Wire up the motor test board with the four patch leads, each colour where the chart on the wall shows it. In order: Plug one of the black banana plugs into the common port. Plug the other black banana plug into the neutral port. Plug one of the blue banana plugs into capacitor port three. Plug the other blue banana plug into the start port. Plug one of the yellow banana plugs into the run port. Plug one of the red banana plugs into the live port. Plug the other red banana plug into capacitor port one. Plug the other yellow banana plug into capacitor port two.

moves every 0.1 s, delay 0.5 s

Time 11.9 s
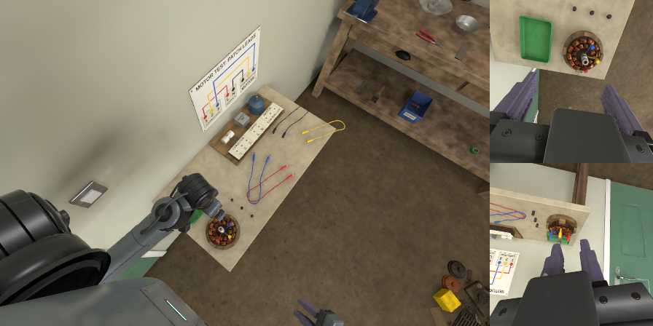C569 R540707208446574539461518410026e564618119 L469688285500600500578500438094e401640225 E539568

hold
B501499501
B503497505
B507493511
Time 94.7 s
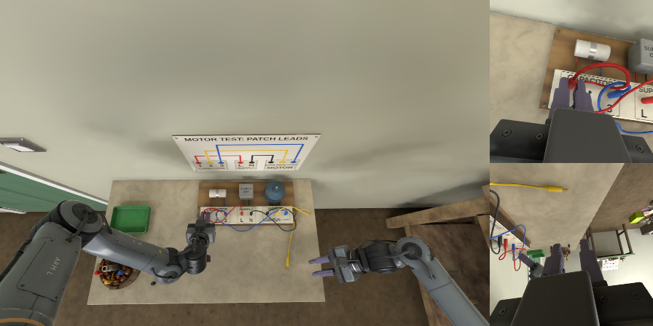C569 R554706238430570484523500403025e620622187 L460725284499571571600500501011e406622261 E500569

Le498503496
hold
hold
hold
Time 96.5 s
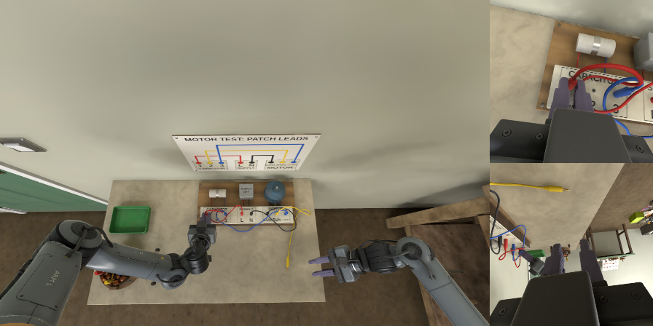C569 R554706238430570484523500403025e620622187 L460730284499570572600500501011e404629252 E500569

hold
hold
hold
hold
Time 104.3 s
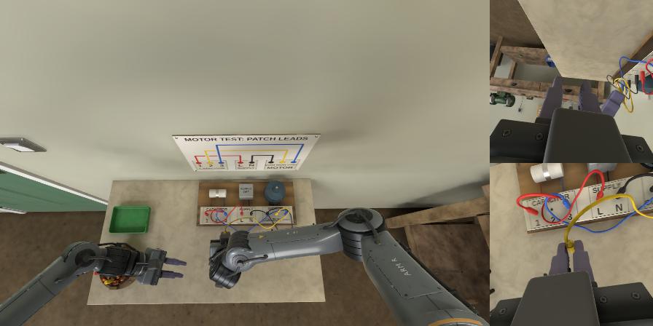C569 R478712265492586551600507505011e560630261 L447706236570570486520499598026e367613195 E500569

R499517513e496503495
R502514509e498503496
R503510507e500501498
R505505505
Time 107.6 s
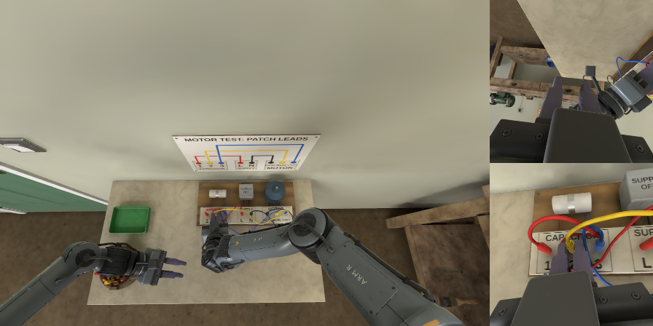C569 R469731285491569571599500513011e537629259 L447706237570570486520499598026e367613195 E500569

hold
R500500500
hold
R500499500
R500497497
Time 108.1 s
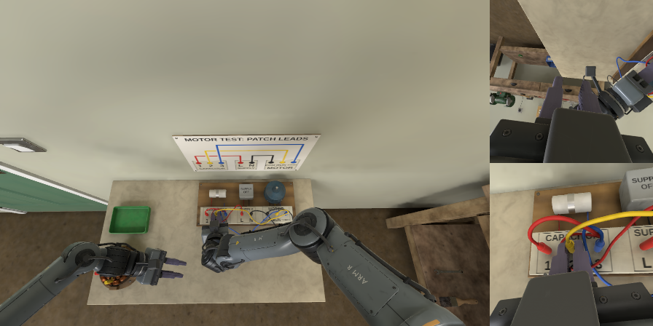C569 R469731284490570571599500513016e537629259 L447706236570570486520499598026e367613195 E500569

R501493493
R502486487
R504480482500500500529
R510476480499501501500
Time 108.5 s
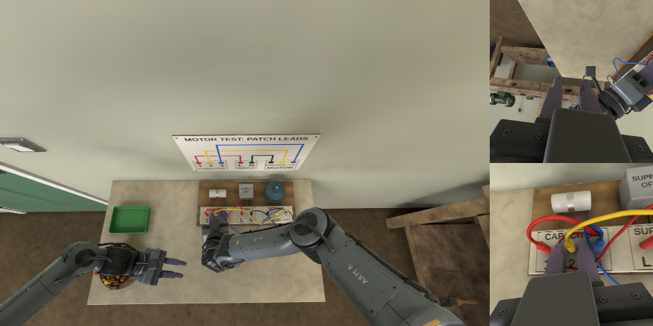C569 R470731284491571570599500513020e538629259 L447706236570570486520499598026e367613195 E500569

R518474479497503502500
R531478478494505504500
R542482478492507506500
R548485478491508507500
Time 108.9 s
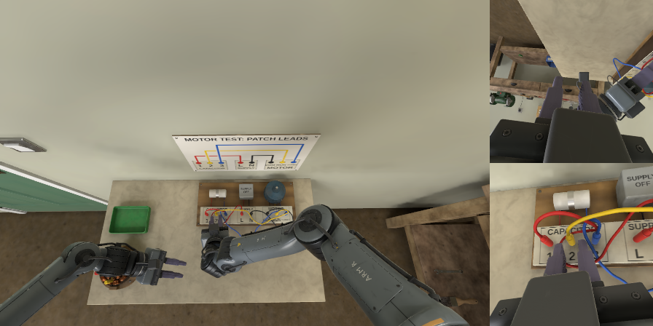C569 R470726280490571570599500513020e540628260 L447706236570570486520499598026e367613195 E500569

R549486478490508507500
R547487479490508506500
R543488481491508506500
R532492485493506505500
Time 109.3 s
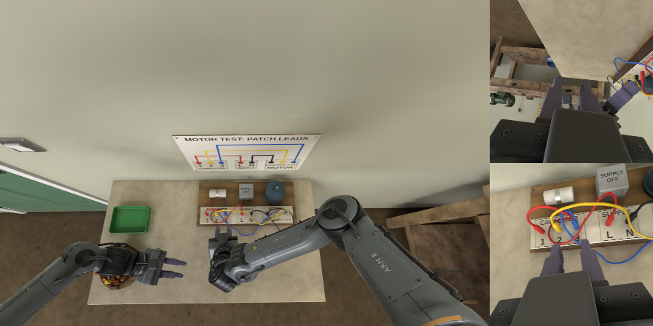C569 R481716270490575565600506508035e553626265 L447706236570570486520499598026e367613195 E500569

R521495491496504503500
R510498495498502501500
hold
hold
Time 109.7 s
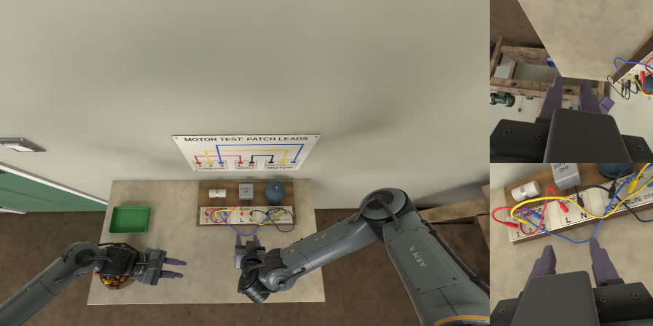C569 R502709260490583555598516494049e575622268 L447706236570570486520499598026e367613195 E500569

hold
hold
hold
hold
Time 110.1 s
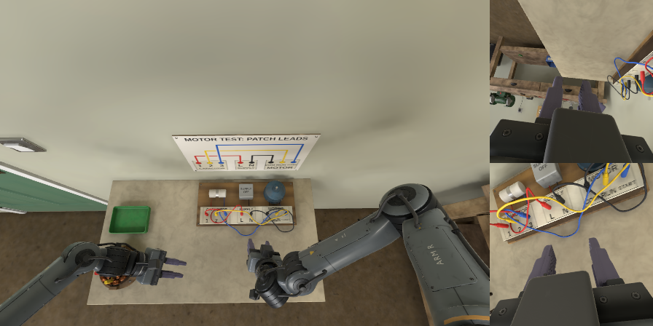C569 R510707257489586550597520488049e584617269 L447706236570570486520499598026e367613195 E500569

hold
hold
hold
hold
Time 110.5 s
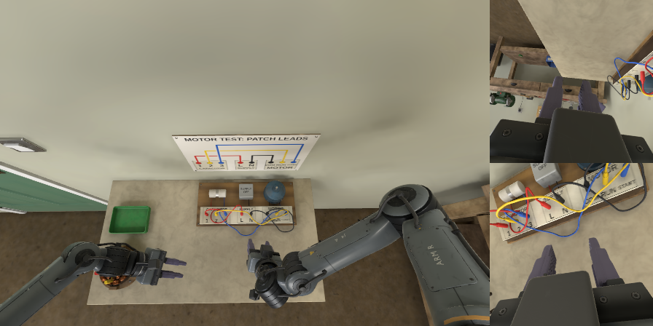C569 R509707257489586550597519488049e585617269 L447706236570570486520499598026e367613195 E500569

hold
hold
hold
hold
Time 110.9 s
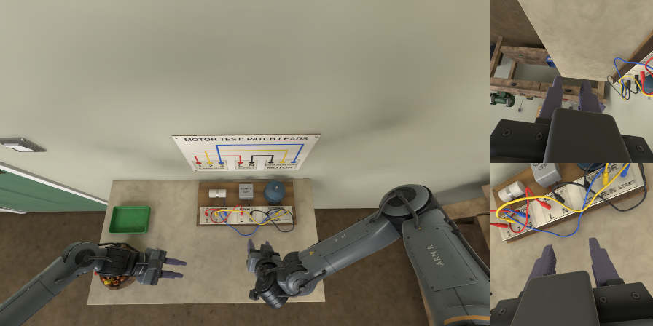C569 R509707257489586550597519488049e585617269 L447706236570570486520499598026e367613195 E500569

done
